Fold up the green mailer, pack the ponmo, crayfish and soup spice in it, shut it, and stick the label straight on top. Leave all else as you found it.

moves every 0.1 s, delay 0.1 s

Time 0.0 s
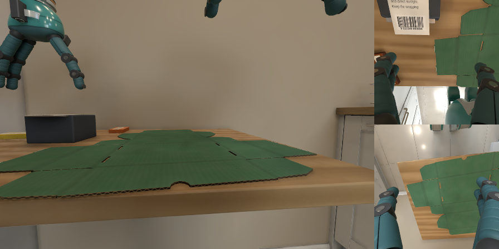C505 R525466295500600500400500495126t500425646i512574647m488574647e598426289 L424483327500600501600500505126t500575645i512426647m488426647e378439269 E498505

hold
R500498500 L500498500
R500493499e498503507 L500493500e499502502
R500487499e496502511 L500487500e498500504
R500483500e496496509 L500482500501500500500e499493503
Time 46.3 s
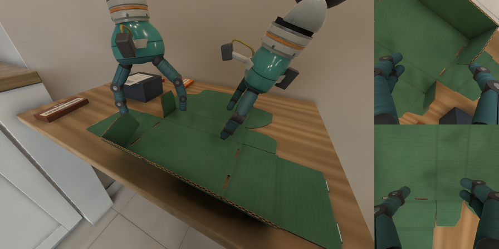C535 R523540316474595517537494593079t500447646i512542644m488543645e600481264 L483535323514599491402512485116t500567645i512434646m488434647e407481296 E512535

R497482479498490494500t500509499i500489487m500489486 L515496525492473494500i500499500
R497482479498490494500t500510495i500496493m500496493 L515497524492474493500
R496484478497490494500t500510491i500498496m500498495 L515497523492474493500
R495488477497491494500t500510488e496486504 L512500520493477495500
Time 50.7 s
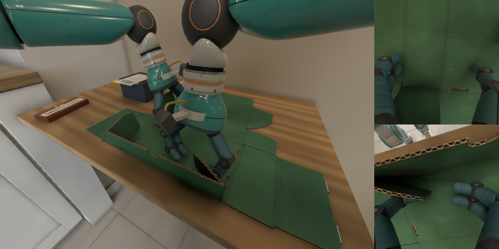C535 R500556296491598484423503564048t500467629i512532631m488532631e574483276 L492555340533593486454503411120t500570645i512432646m488431647e420495296 E512535

R496495495501502499500 Lt500492502m500506501
R512487501506495498500
R522483502508493497500t500500501e519479501 Lt500492503
R524482499508495496500
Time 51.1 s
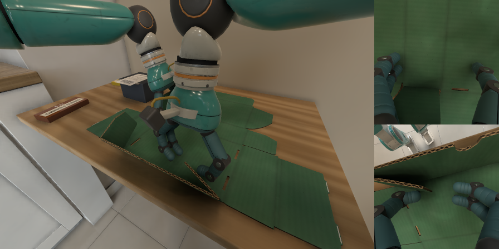C535 R500552294493599488423502564047t500468629i512532631m488532631e573482276 L492555340533593486454503411120t500570645i512432646m488432646e420495296 E512535

R525479495508499495500 Lt500491503m500506502
R524479492508502495500
R515487494
Lt500490503
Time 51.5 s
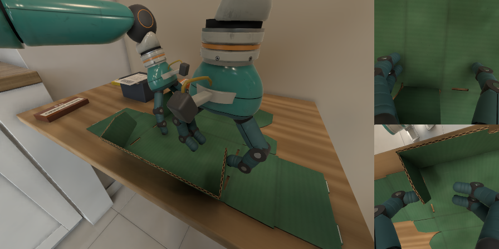C535 R511543291500600500422500563048t500467630i512532631m488532631e582473275 L492555340533593486454503411120t500570645i512432646m488432647e419494297 E512535

R500500501500500500500
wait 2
Lt500490502
Lm500507502
R500501501
R500501502
hold
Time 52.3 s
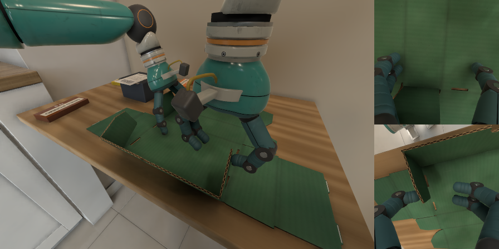C535 R511543291500600500422500563048t500467630i512532631m488532631e583472275 L492555340533593486454503411120t500569645i512432646m488432647e419494297 E512535

R500501501
hold
Lt500489503
R508495502501498502500
R523485506504494507500
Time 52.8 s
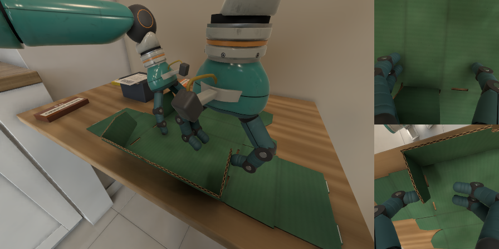C535 R511543291499600500422499563048t500467630i512532631m488532631e583472275 L492555340533593486454503411120t500569645i512432646m488432647e419494297 E512535

R534486511506491509500 Lm500508502
R538497515505492508500
R537510519503495506500 Lt500489503
R537519523502496504500
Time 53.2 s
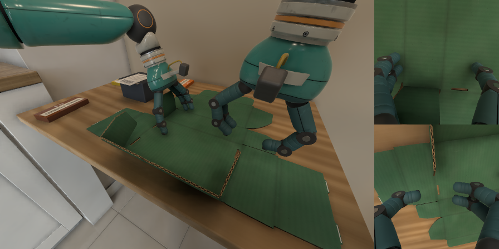C535 R525539297487599507417485553048t500467630i512532631m488532631e600470266 L492555340533593486454503411119t500569645i512432646m488432647e419495297 E512535

R538523525502497502500
R539524525502497502500e515507485
R532524520502498502500 Lt500488502
R519522512501499501500 Lt500488502
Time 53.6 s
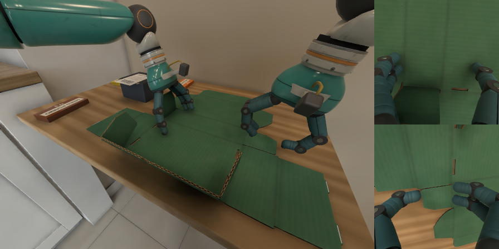C535 R543550308482598510415479549048t500467630i512532631m488532631e610475257 L492555340533593486454503411119t500569645i512432646m488433647e419495296 E512535

R508521506501499500500 Lt500488503
R502520503
R500516501
R500507501
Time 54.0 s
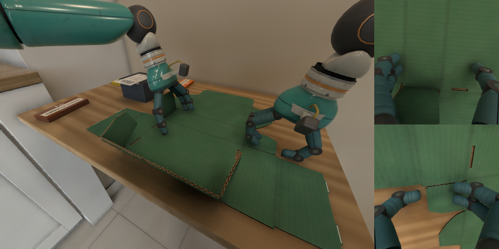C535 R545558310482598510415479548047t500468629i512532631m488532631e610478256 L492555340533593486454503411119t500569645i512432646m488433647e419495296 E512535

Rt500499501 Lm500507501
hold
hold
R498503504
R496502507t500498502
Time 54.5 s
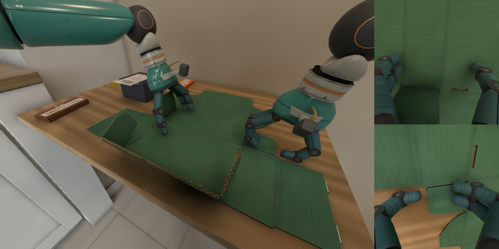C535 R545558310482598510415480548047t500468628i512532631m488532631e609479257 L492555340533593486454503411118t500569645i512432646m488433646e420495297 E512535

R494502507500500501500 Lm500506502
R494502506
R493502505501500502500
R492501505t500499502
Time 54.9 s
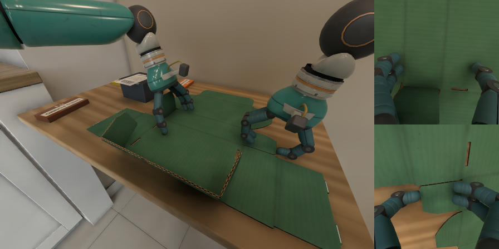C535 R543558312482598510415479548049t500466629i512532631m488532631e608480258 L492555340533593486454503411118t500569645i512432646m488434647e419495297 E512535

R492496505 Lm500505502
R492490505t500503502
R491484505501500503500t500505500
R489480506503500505500t500508499
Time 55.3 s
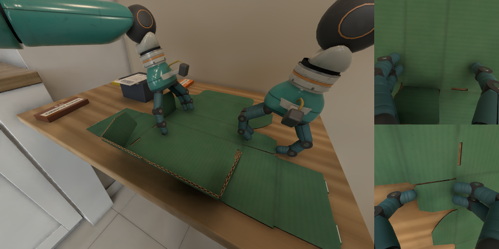C535 R541555313481598511415479548055t500460632i512532631m488532631e607479259 L491555340533593486454503411118t500569645i512432646m488434647e419495297 E512535

R486478508504499507500t500511497 Lm500504501
R482477510505499509500t500513496e503493499
R478479511506500512500t500516495e503496498
R476483513507500514500t500516496 Lm500503501
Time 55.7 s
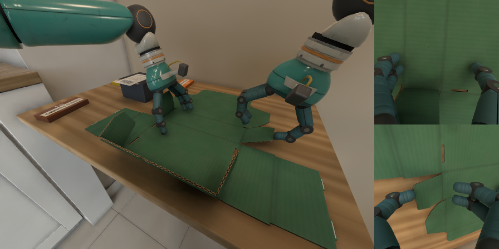C535 R537544316470594517418466546054t500461630i512532631m488532631e609475258 L491555341533594486454503411117t500568646i512432646m488434647e419494297 E512535

R473492514508500515500t500514498 Lt500489503
R473501514507500514500t500507502
R475508513506500511500t500500505 Lt500490503m500502501
R477511513505500508500t500497504
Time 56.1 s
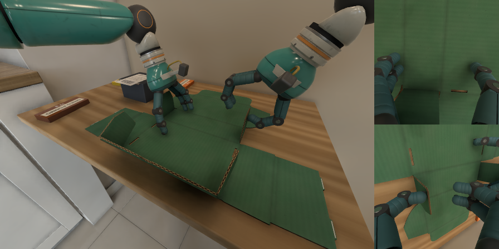C535 R527542321455586525425448542039t500476627i512532631m488532631e609478257 L491555340533593486454503411117t500567646i512432646m488434647e419494297 E512535

R481515511503500505500t500496503
R485519510t500495503 Lm500501500
R489520507t500494502 Lt500491502
R493517505t500494502
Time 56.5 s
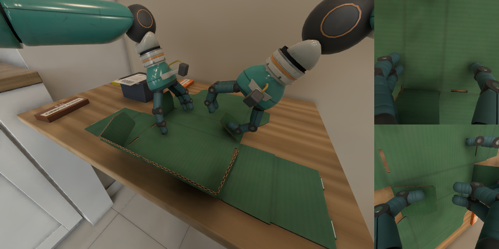C535 R519548325450582528428443540043t500472631i512532631m488532631e604486260 L491555340533593486454503411117t500567646i512432646m488434647e419494297 E512535

R497511503t500495501
R500505501t500496501
Rt500496500 Lm500501500
Lt500492502m500500501
Rt500493504i500504506m500505506 L501511499t500491501i500505500m500504500
